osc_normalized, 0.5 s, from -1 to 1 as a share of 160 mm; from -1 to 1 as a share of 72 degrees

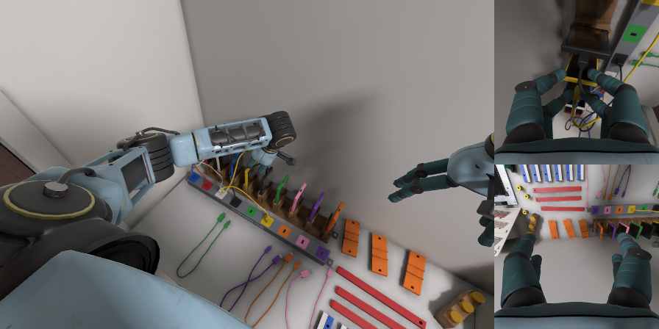R 453 -110 427, 0 0 -100, 0 100 0, 112, tips 19 -66 131, 19 66 131, -19 66 131, -19 -66 131. L 540 296 179, 14 33 -93, -98 -11 -18, 29, tips 19 23 131, 19 -22 131, -19 -11 130, -19 13 131. Base. Camera 117 44 773, 52 36 -78, 57 -82 0

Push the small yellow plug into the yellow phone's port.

[0.003, -0.002, -0.001, 0.000, 0.000, 0.000, -1.00, 0.000, 0.000, 0.000, 0.000, 0.000, 0.000, 0.000, 0.000, 0.000, 0.000, 0.000, 0.000, 0.013, 0.007, -0.049, 0.015, 0.023, 0.071, 0.48, 0.000, 0.000, 0.000, 0.000, 0.000, 0.000, 0.000, 0.000, 0.000, 0.000, 0.000, 0.000, 0.000, 0.000, 0.000]
